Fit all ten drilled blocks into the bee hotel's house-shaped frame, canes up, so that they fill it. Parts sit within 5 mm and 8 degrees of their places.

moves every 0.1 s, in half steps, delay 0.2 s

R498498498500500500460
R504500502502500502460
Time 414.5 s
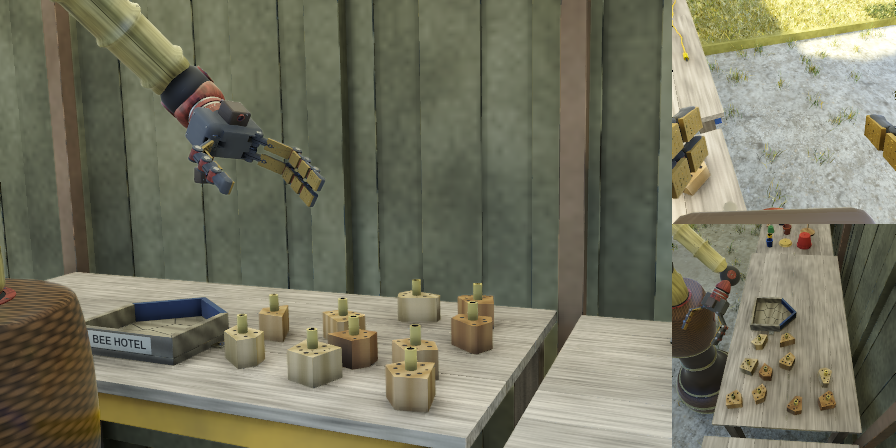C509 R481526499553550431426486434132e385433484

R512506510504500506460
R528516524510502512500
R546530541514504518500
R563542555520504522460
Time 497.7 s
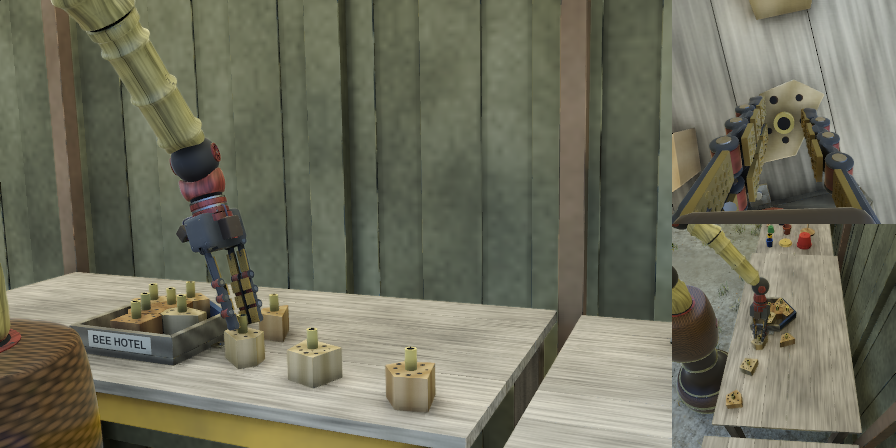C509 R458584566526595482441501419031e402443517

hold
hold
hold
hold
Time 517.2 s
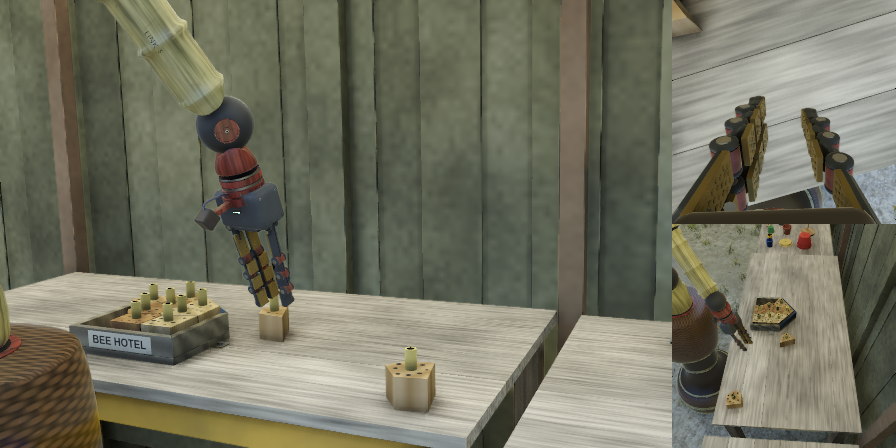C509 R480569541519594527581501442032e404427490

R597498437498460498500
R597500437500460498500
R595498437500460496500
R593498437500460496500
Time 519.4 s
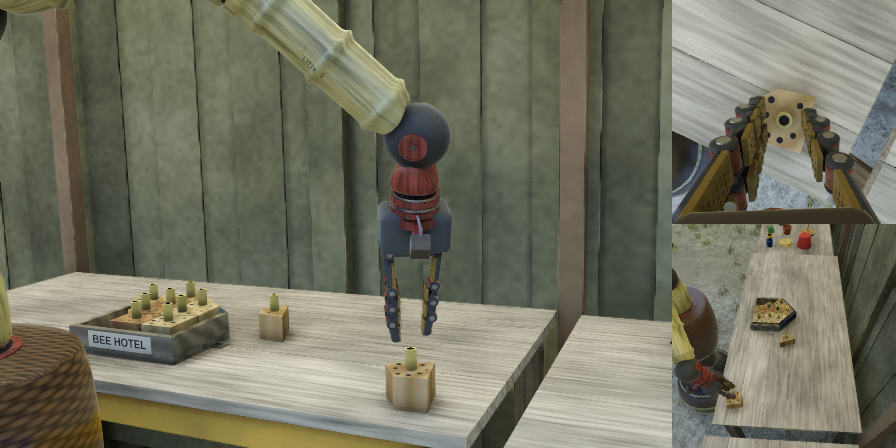C509 R526574511499594533600499505032e442446481

R500520498
R498536498498500500500
R500540498
R496534500
R498522498
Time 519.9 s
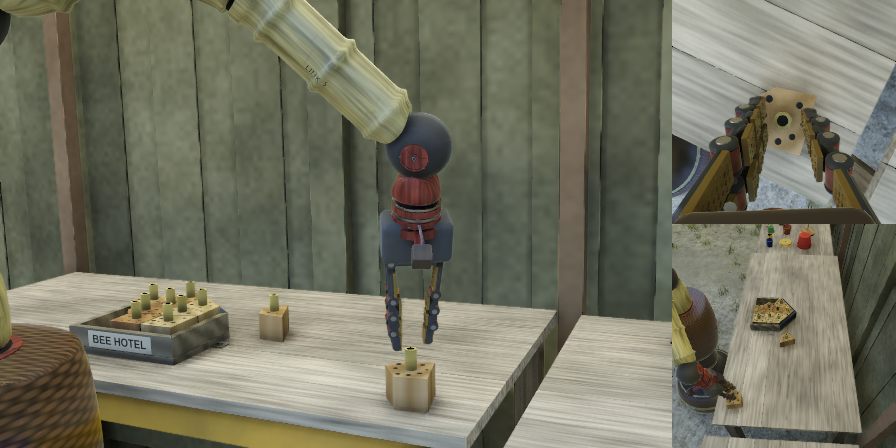C509 R526581511499595532600500505032e445449481

R498508498
hold
hold
hold
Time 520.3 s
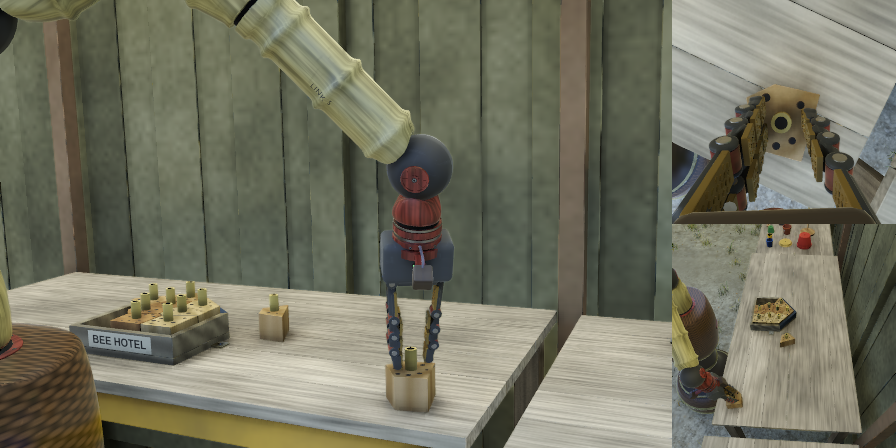C509 R526585511499595532600500505032e447451482

R498496500500500500468
hold
hold
Re494512500
hold
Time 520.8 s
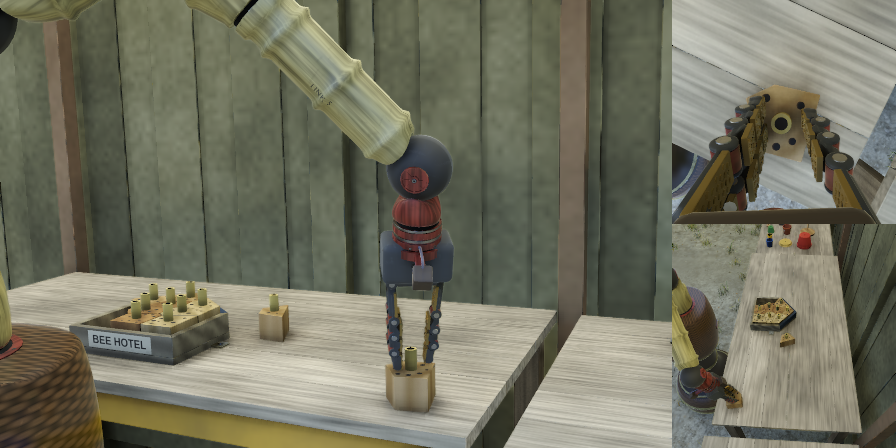C509 R526584511499595532600500505032e447451482

hold
hold
hold
hold
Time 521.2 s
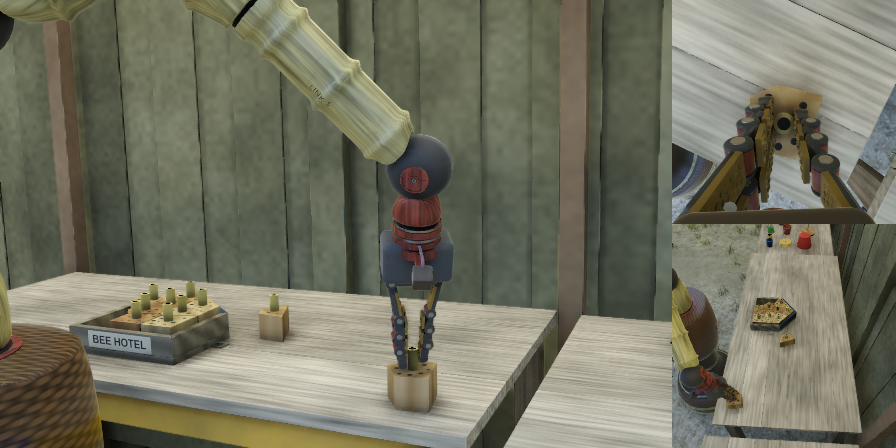C509 R526584511499595532600500505016e446452482

hold
R498488498
R496474498
R494448500502506500500
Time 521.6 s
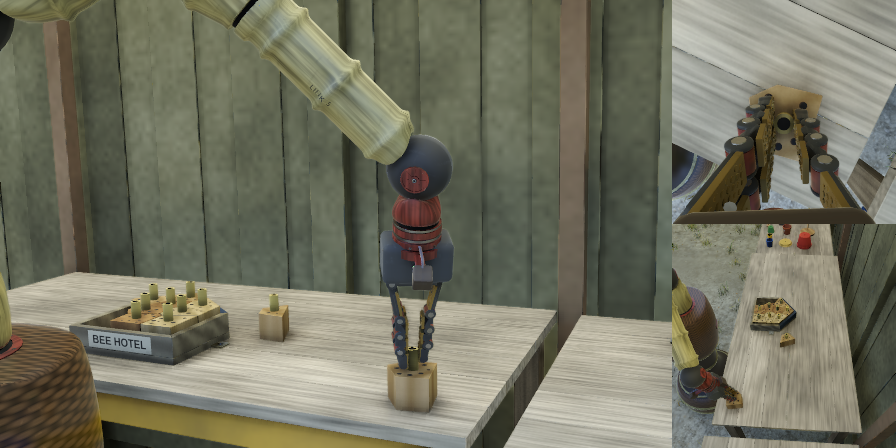C509 R526584511499595532600500505016e446451482

R486420504500516500500
R472400512500524500500
R452396525500530500500
R434410537500534500500
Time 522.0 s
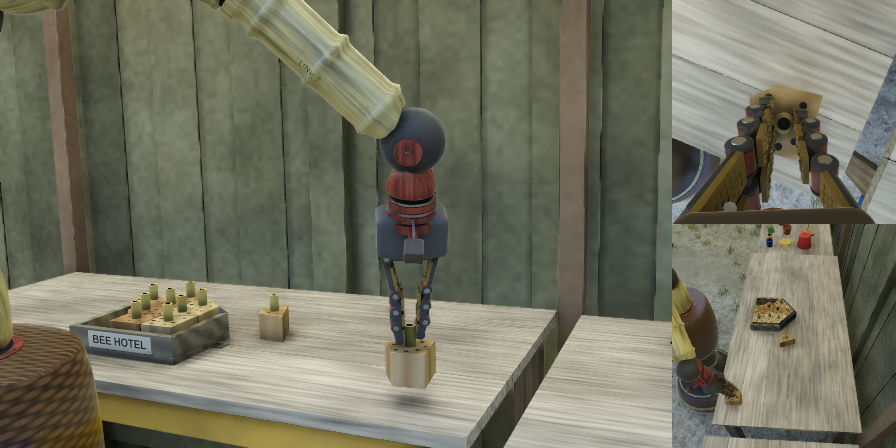C509 R522568513503595533600499492016e437443481

R421428545500534502500
R409448551500534502500
R403464555500534502500
R399476557500534502500
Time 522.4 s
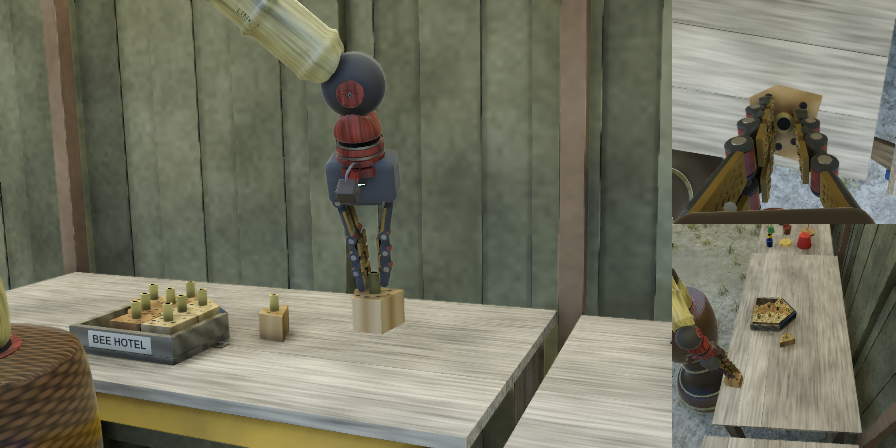C509 R509556521511595531596499471016e416431483

R397484557502532502500
R397490557502532502500
R397496557502534502500
R399498557500534502500
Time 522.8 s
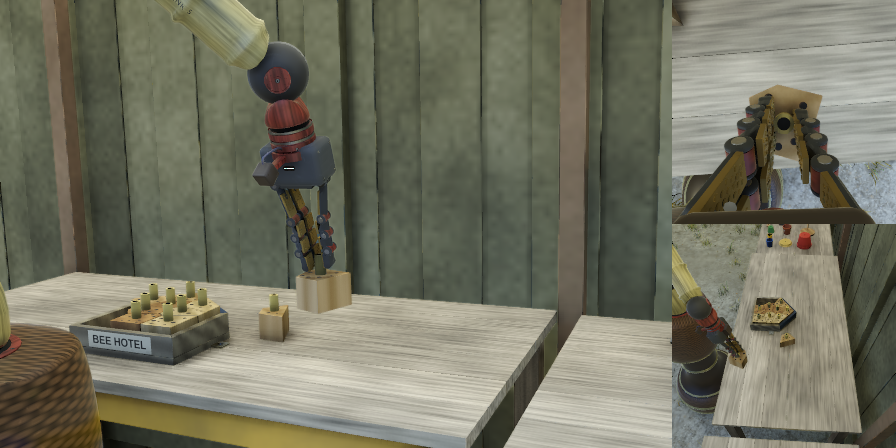C509 R486552535519594527585499447016e397425484

R397498557500534502500
R397496557502534502500
R397496557502534502500
R397498557502534502500
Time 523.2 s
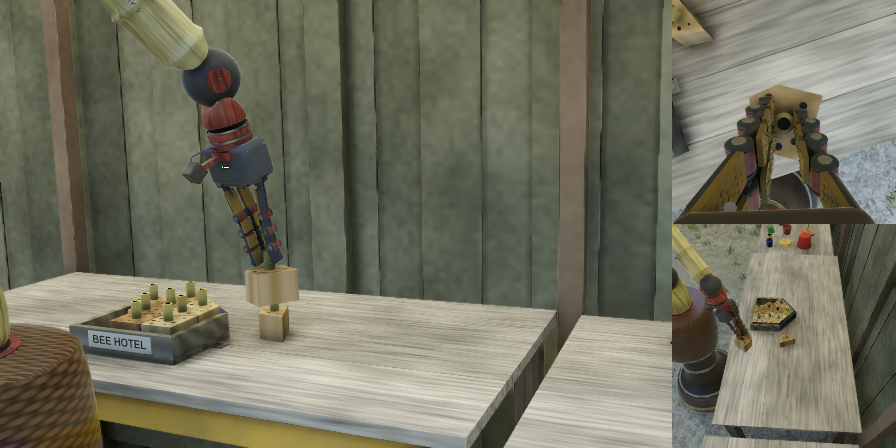C509 R468552545524594523572499430016e385422482

R399498559500534502500
R399498559502536502500
R399498557502536502500
R399498557502534504500
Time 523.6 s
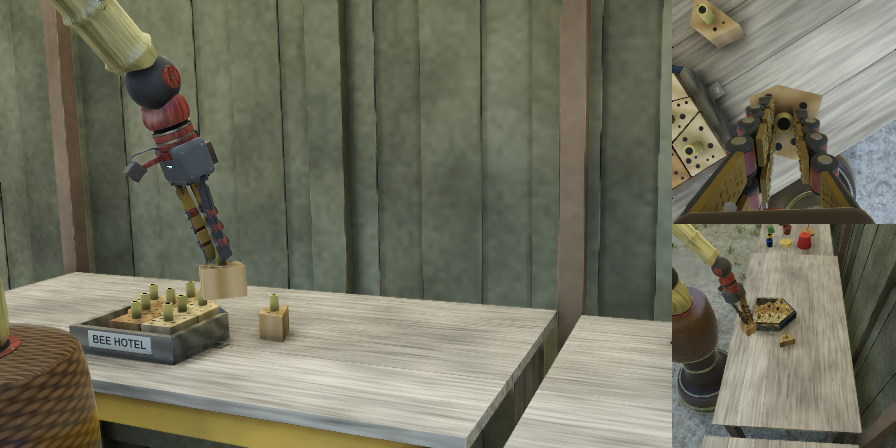C509 R444552559530594516550499413016e380421480

R399498559500534504500
R399500559500534504500
R399500559502534502500
R399504557502536502500
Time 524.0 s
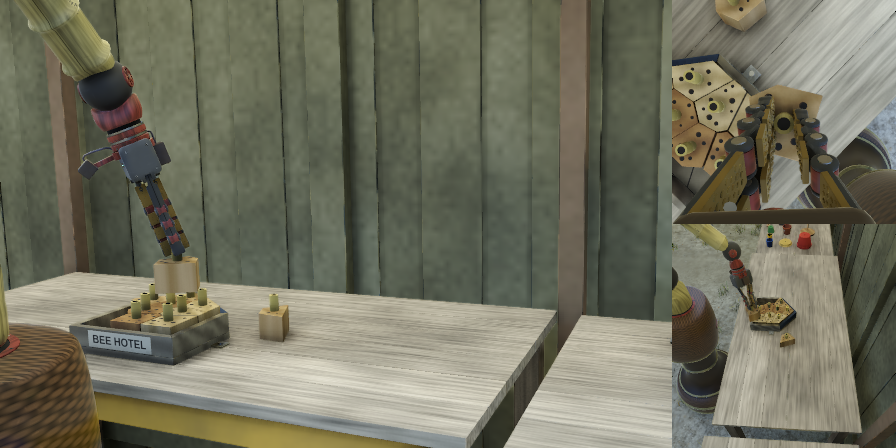C509 R426552570532594510531500405016e379423484

R399510555500536502500
R401518557500534502500
R405528557500534502500
R417540549502532502500
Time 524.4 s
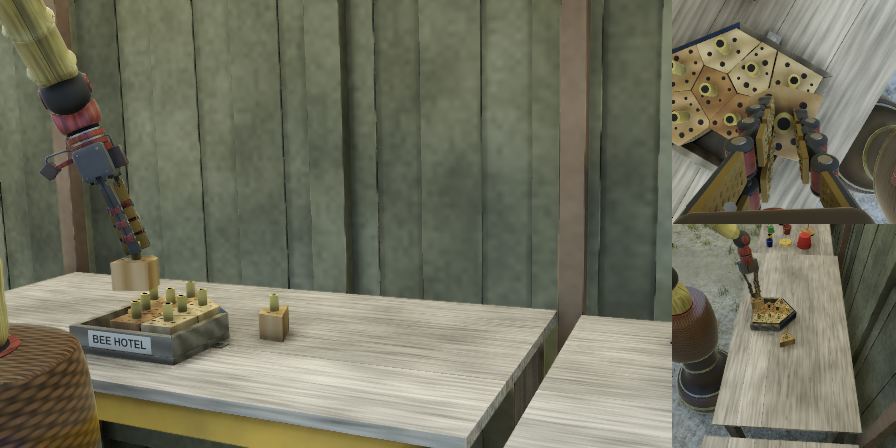C509 R403555583534594502504500400016e378426497

R438552535502526502500
R464550518500518502500
R486540506
R498522500
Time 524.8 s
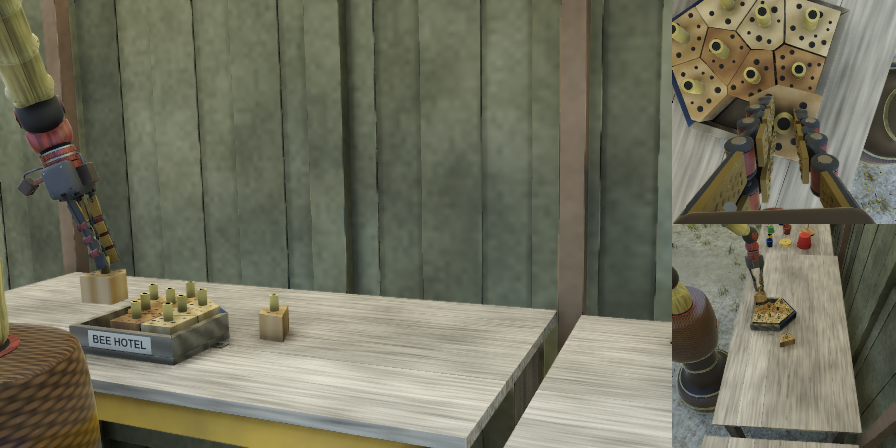C509 R391565590534594496488500401016e374431512

R502508496502500502500
hold
hold
Re500516502
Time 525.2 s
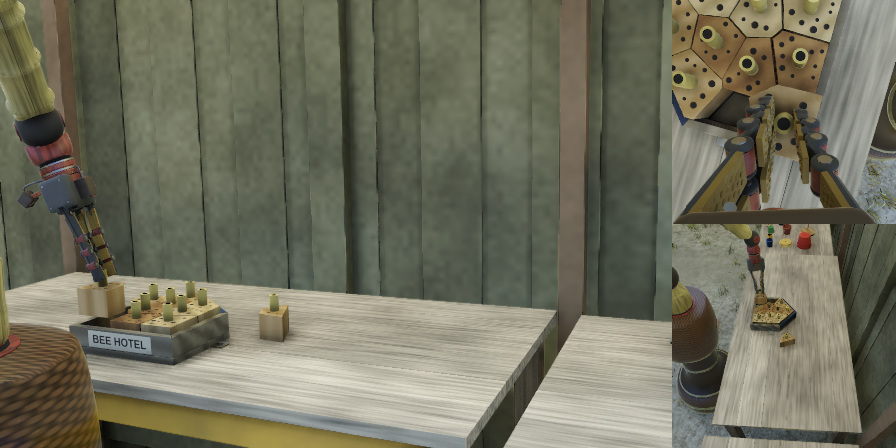C509 R391567590533594497488501401016e374433514

hold
hold
R502500498
R502504500500498500500
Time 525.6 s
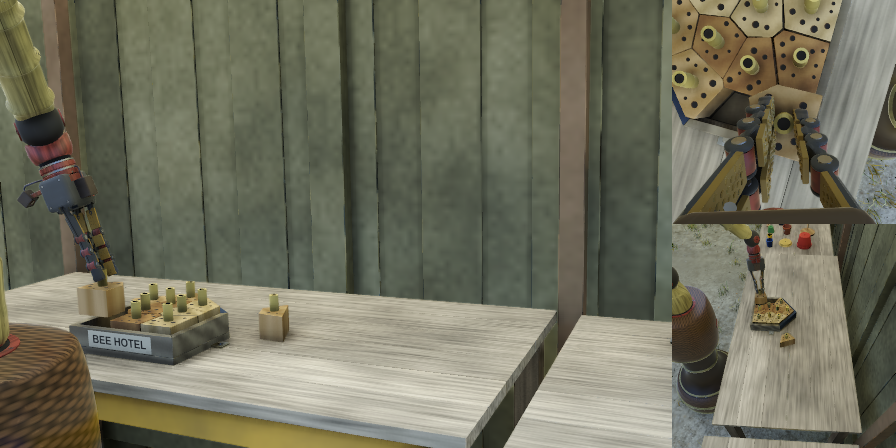C509 R391567590533594497488501401016e374433513

R502510498
R502514498
R502518498
R502522498502500500500
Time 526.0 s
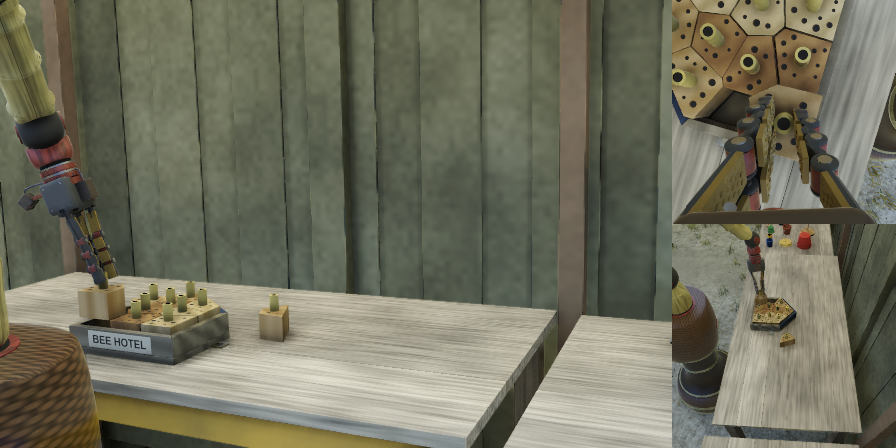C509 R391570591533594497489500401016e374434515

R502524496
R500524496
R500524496
R500524498
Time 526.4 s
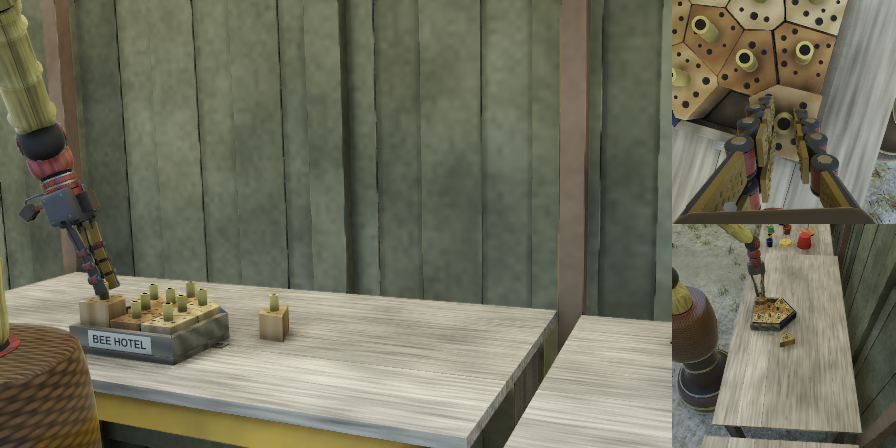C509 R391576591533594497489501401016e374436517

R502522498
R502516498
R502510498
R502506498
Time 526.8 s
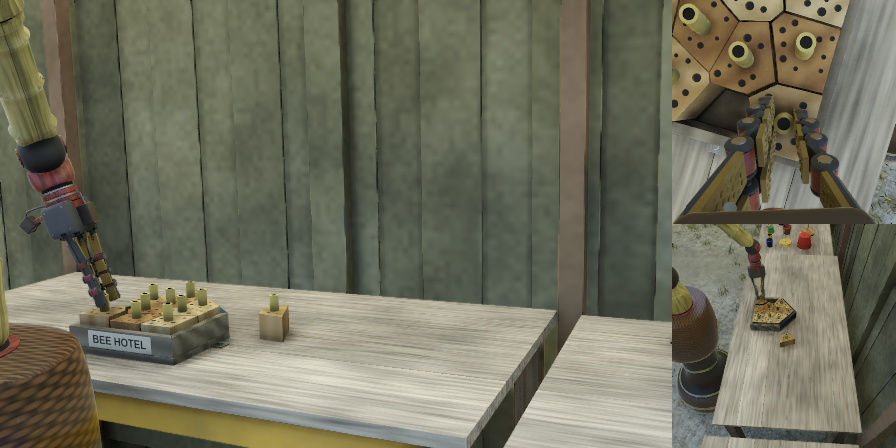C509 R391580591533594497489501401016e374439520

hold
Re500512504
hold
hold
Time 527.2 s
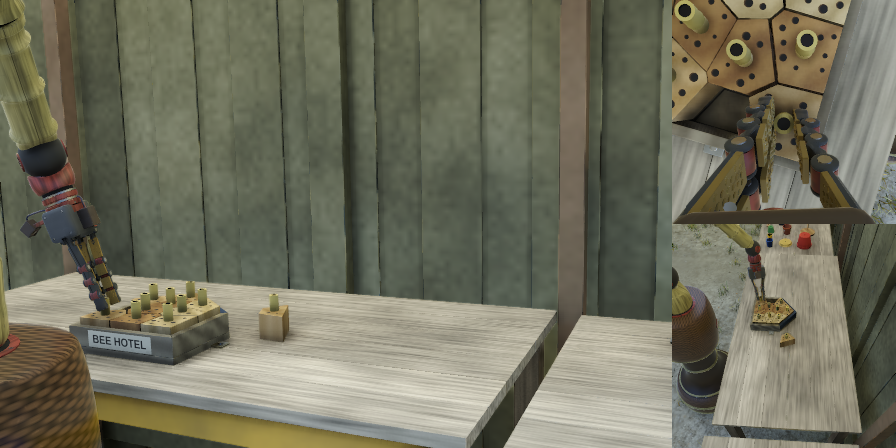C509 R391581591533594497489501401016e374439521

R502500498500500500516
hold
hold
hold
hold
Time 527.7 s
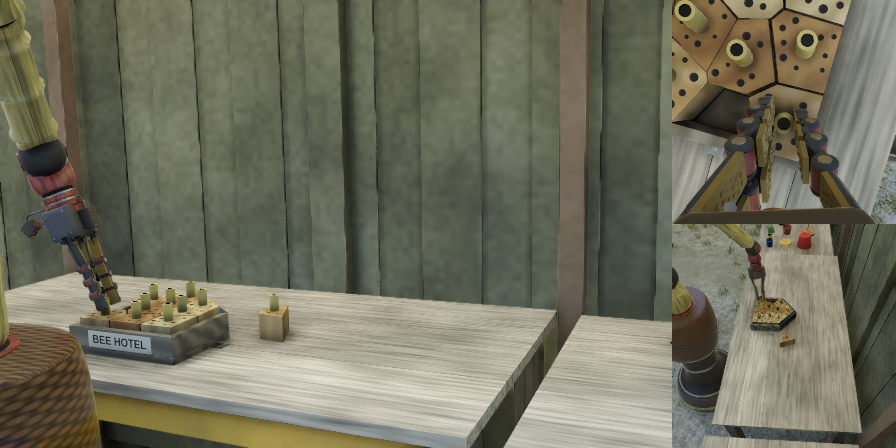C509 R391581591533594497489501401021e374440521

R500496496
R500494496
R500484498
R504468498
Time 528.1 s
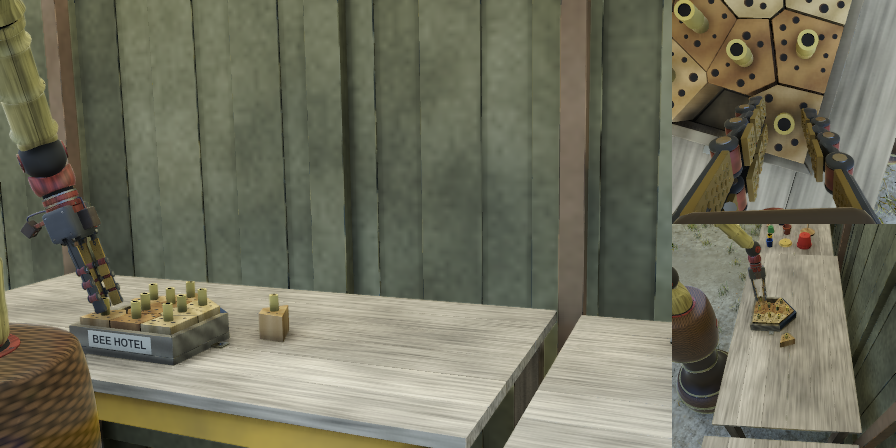C509 R391581591533594497489501401032e374440521

R518446500
R538434502
R566444507
R592464511
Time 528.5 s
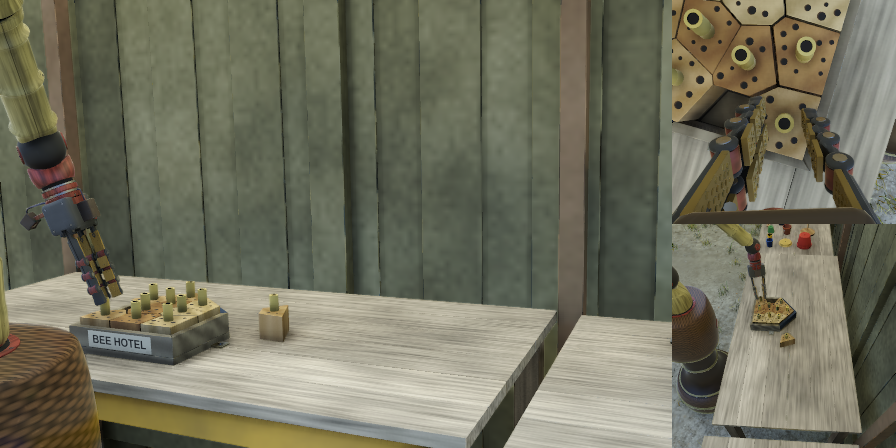C509 R394572591533594498489501401032e375436516

R606482513
R608488513
R608490511
R608492511
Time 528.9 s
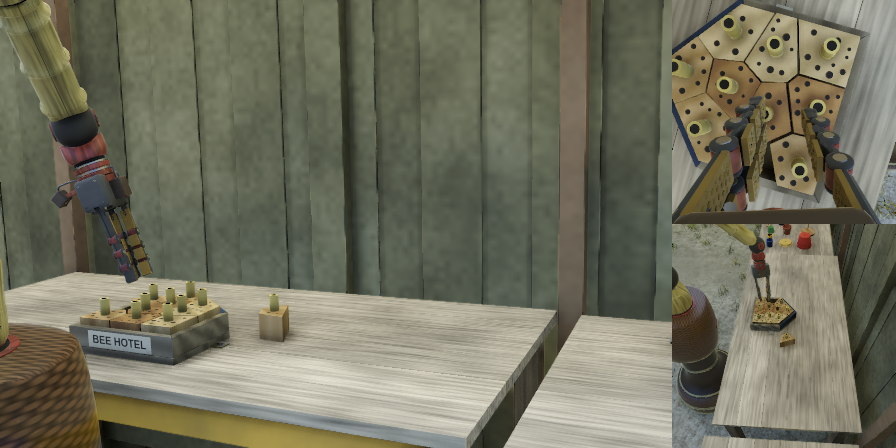C509 R414568594532595497489501401032e382434516

R608496513
R608498513
R610500513
R610502511
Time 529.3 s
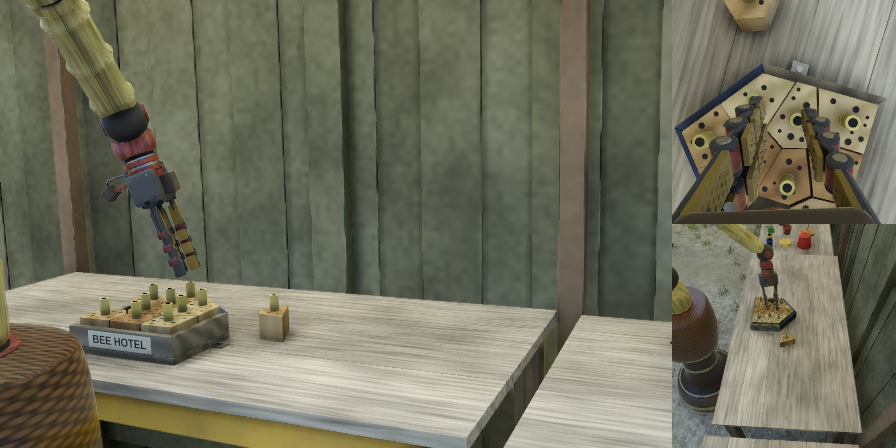C509 R433567596532595497489501401032e390436520

R608506511
R604508513500498498500
R590516511
R572524509
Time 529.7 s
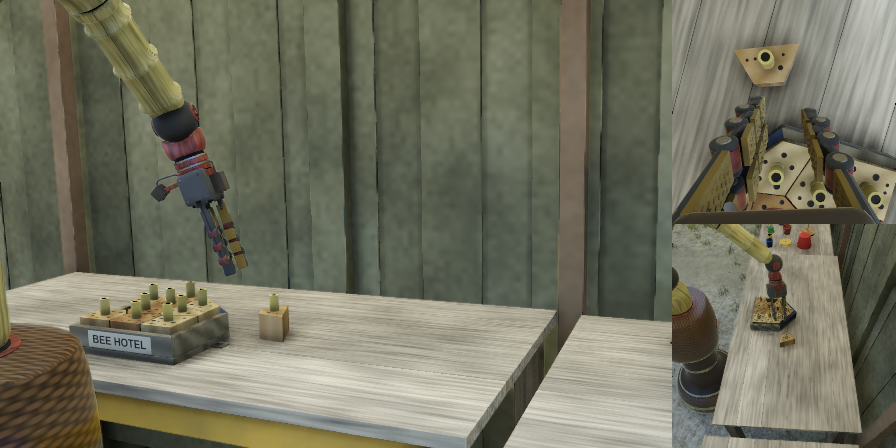C509 R455568599532595497489500401032e400440525

R542526506
R518520502
R500510498
hold
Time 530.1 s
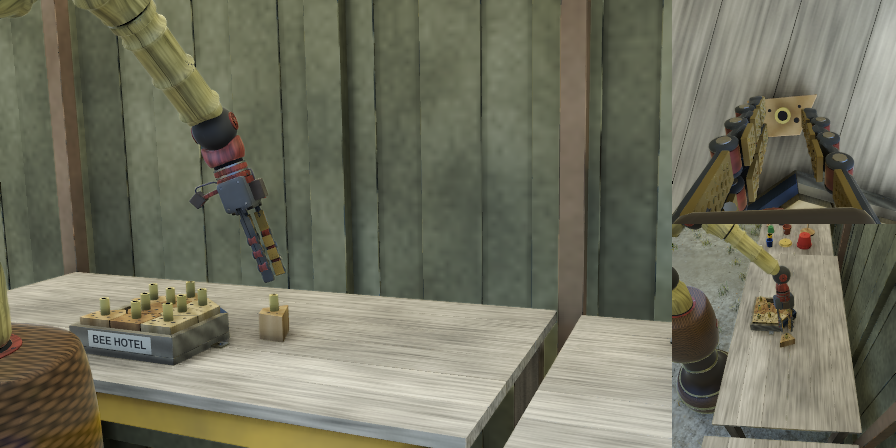C509 R468573601532595496489500401032e406444529

hold
R498498500
hold
hold
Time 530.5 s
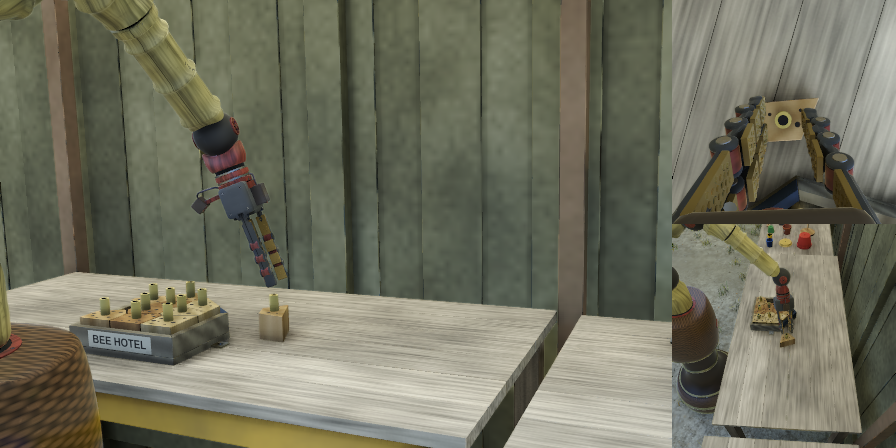C509 R468574600533594497489500401032e406444529

R500508498
R500520498
R498536498
R498540500
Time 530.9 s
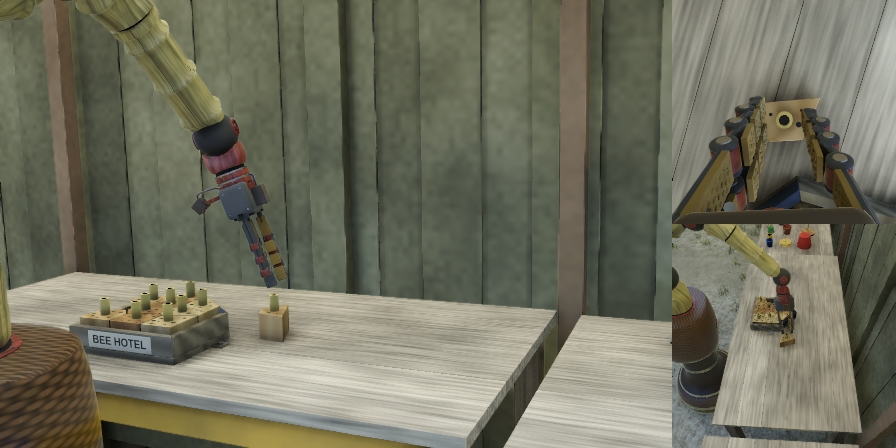C509 R468576601533594497489500401032e406445530

R498536498
R500522500
R500508498
hold
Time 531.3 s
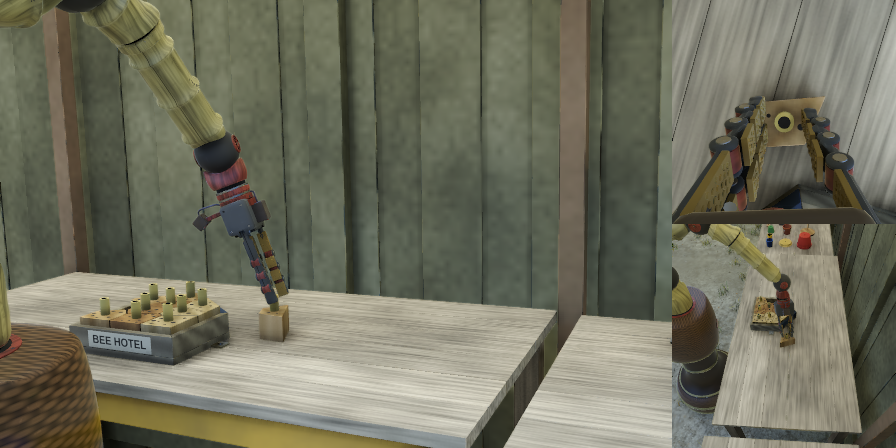C509 R468583601533594497489500401032e408449533

hold
hold
R498496498500500500468
hold
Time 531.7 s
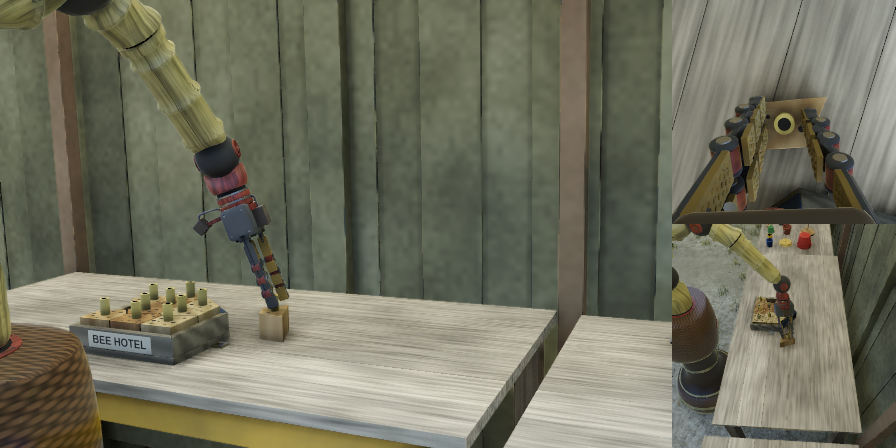C509 R468584601533594497489500401032e408449533

hold
hold
hold
hold
hold
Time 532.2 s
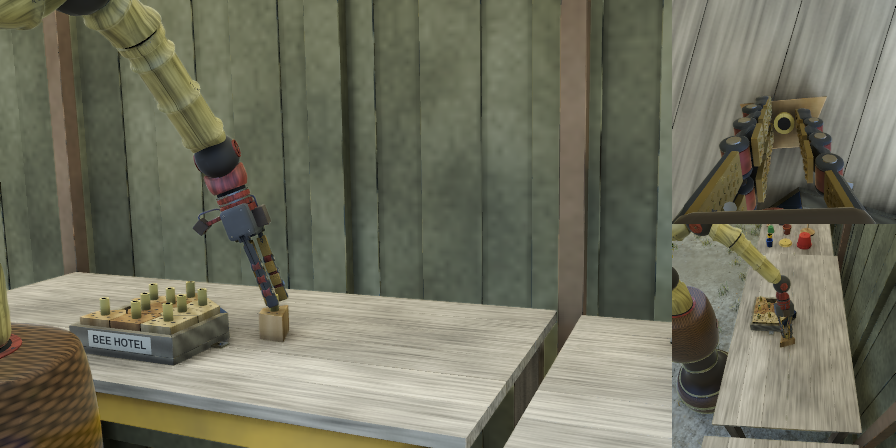C509 R468584601533594497489500401016e408449533

hold
hold
R498488498
R498476498500498500500
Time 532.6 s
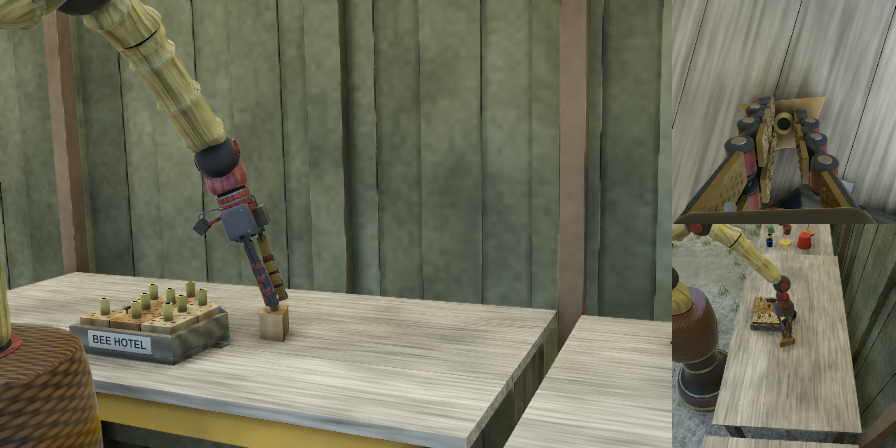C509 R468584601533594497489500401015e408449533

R498456500500484500500
R494442500500470500500
R488430500500452500500
R482428498500442500500
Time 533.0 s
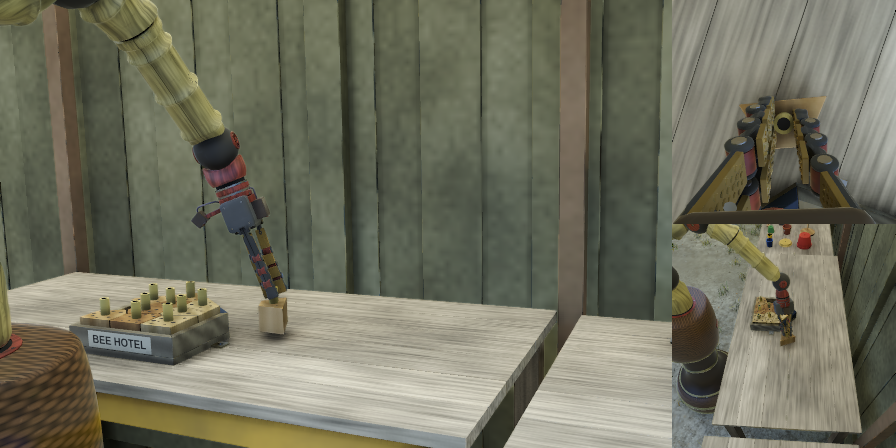C509 R467576601533594502503501400015e406445529

R472430500500436500500
R464434502500434502500
R454442505498434502500
R448448505500434500500
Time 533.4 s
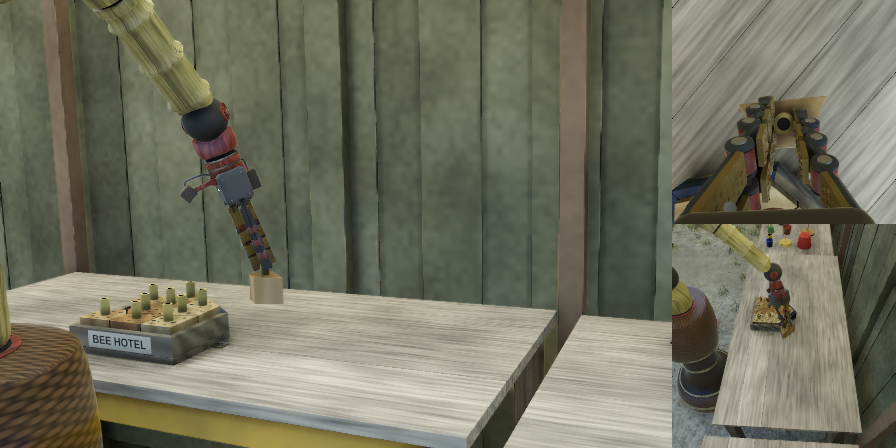C509 R462564601530594514542500409015e401435518

R438458503500434500500
R434464503500432502500
R430474505498432502500
R428480507500432502500
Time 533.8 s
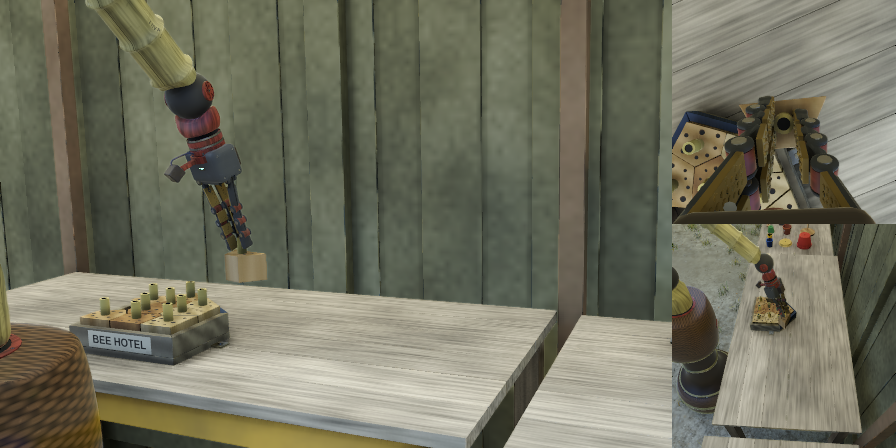C509 R449554602520594527581500442015e395428509

R424488505500434502500
R424492503500434502500
R424496503500434502500
R424498503500432502500
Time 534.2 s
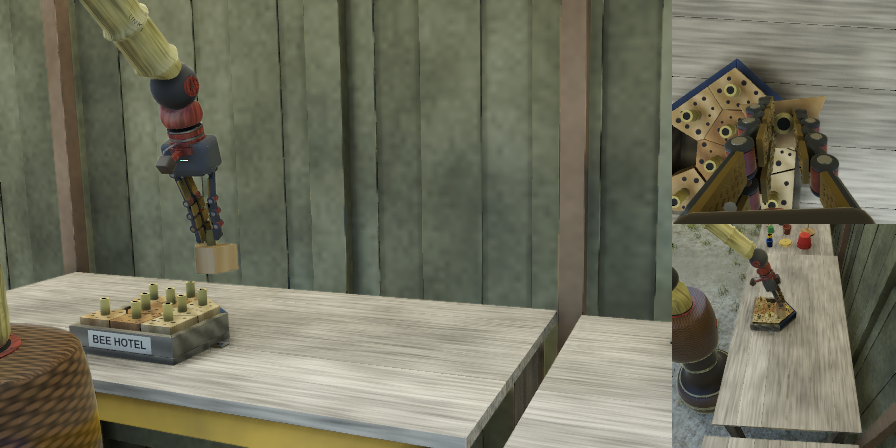C509 R436552603508594532598499478015e392426505

R424500505500432502500
R424504503500432502500
R424508503500432502500
R426510503500432502500
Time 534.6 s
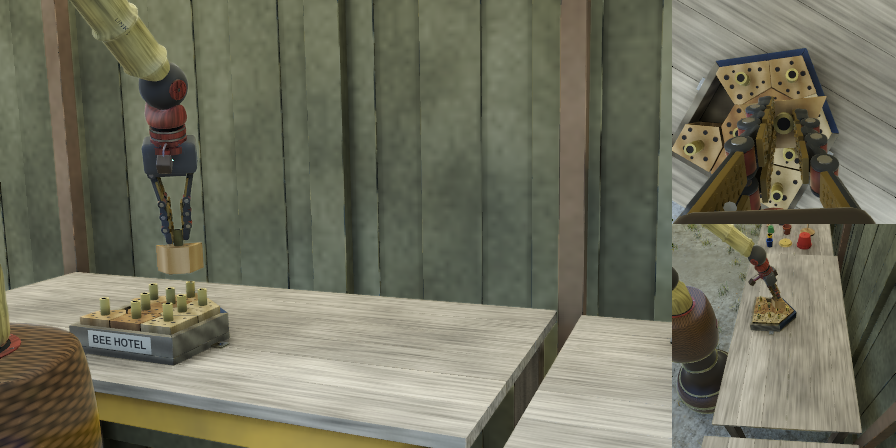C509 R421553605493594532597499525015e390427505

R426514503500434500500
R430520501500434502500
R434530499500434502500
R444536501502438502500
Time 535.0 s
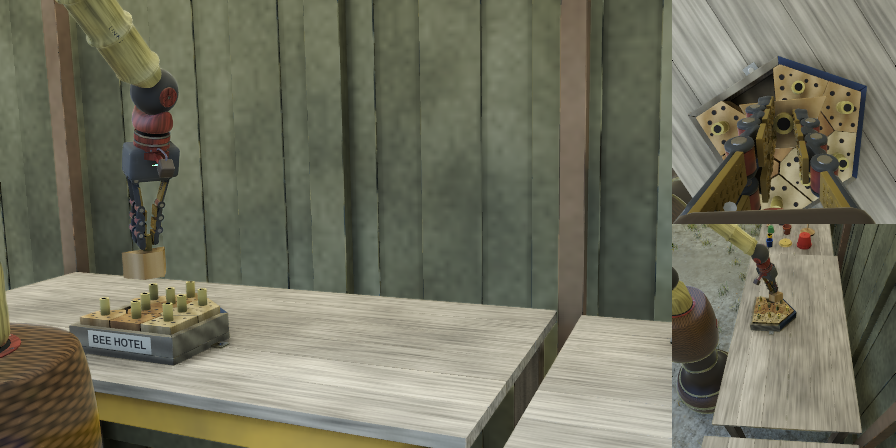C509 R406556605480595525575499566015e390429509

R458542498502452502500
R476542498502468502500
R490530498500484500500
R498518498
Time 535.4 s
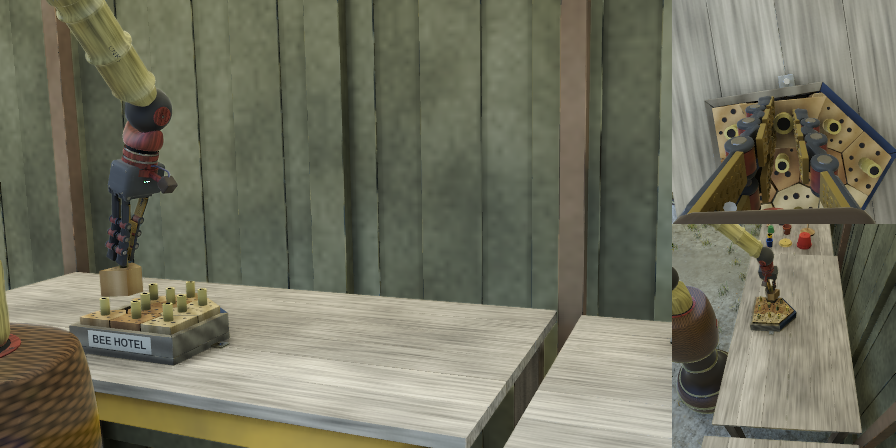C509 R397565606472594517549499587015e391434516

R500506496
hold
hold
hold
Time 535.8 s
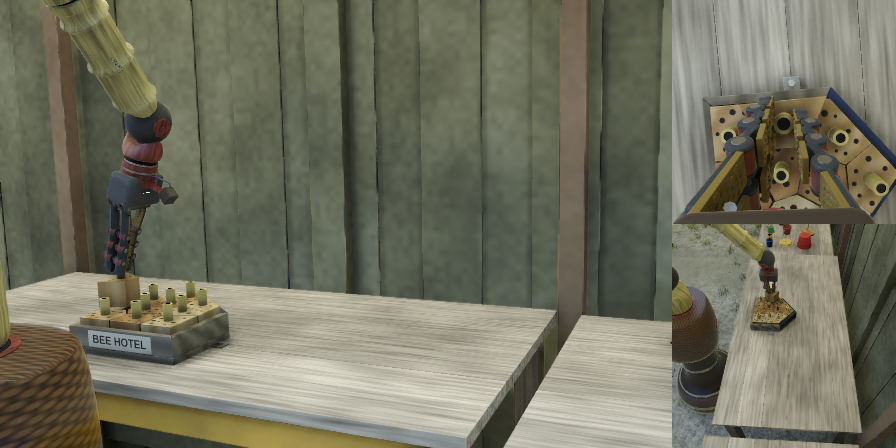C509 R397568606472595516546499589015e391435518

hold
hold
R502498498
R504498498
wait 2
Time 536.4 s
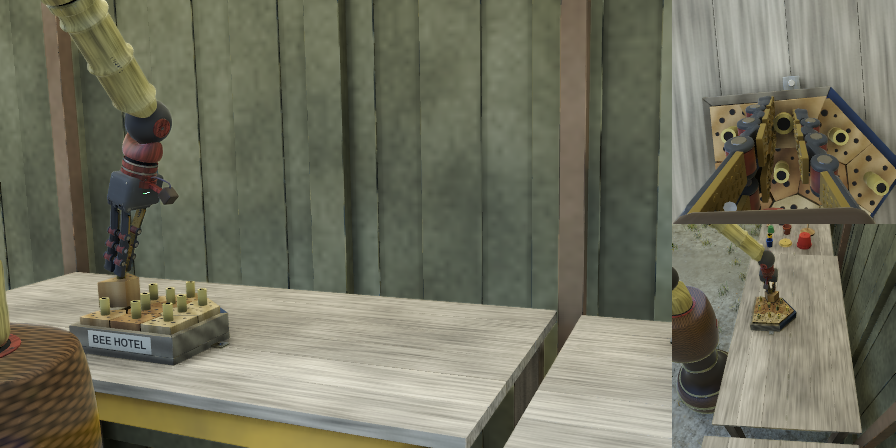C509 R397568606472595516546499589015e391435518

hold
R502498498
R502502498500502500500
R502508498
R500514498
R500518498
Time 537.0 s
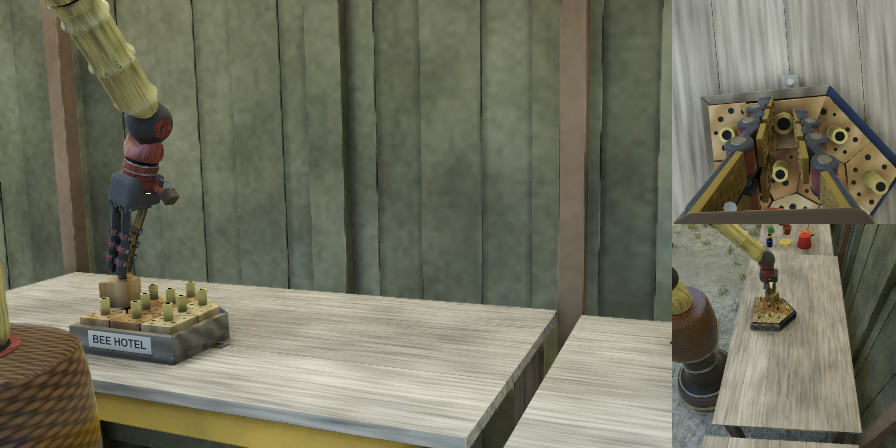C509 R398569606472595516547499588015e392435519

R500522498
R500524496
R500526496
R500526496
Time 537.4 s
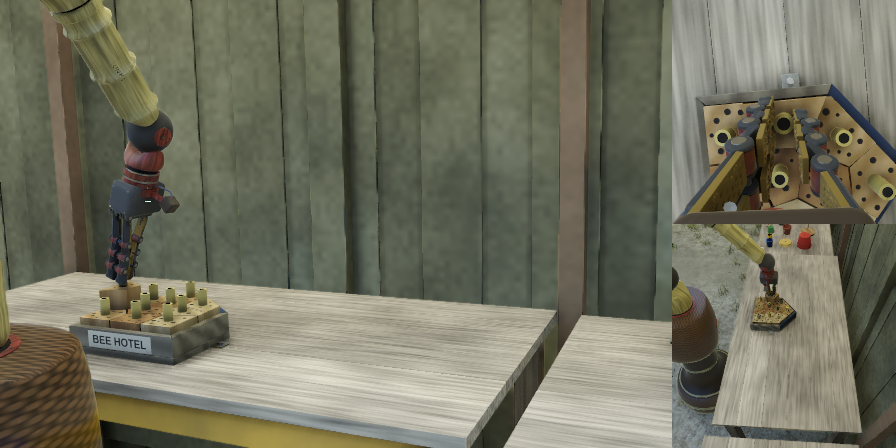C509 R397573606472595516547499588015e392437521

R500524498
R500520498
R500516498
R502510498
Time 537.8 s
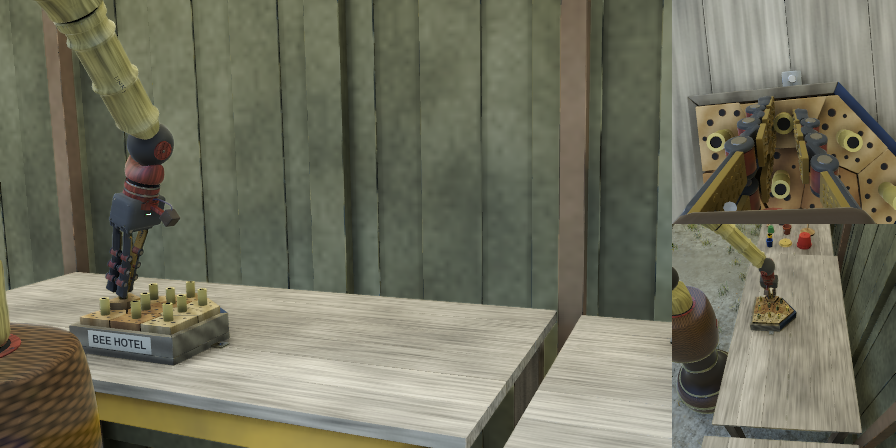C509 R397579606472595516547499588015e393440524

R502506498
hold
hold
R500496498
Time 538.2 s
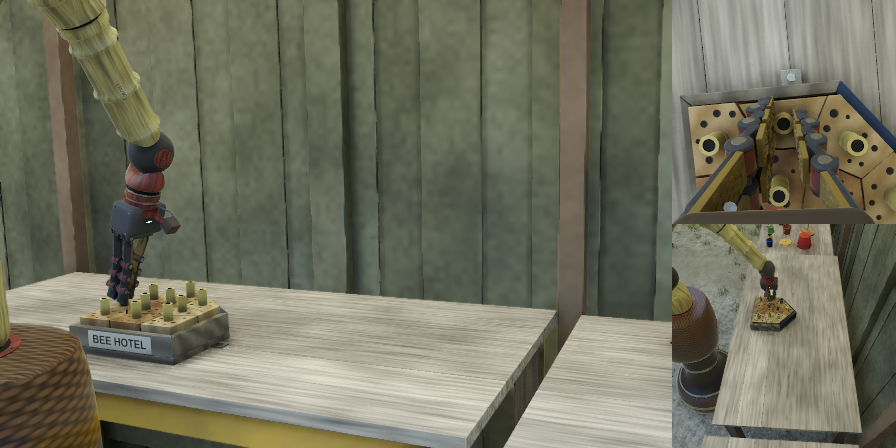C509 R397581606472595516547499588015e393441525

hold
hold
hold
R502498498500500500516
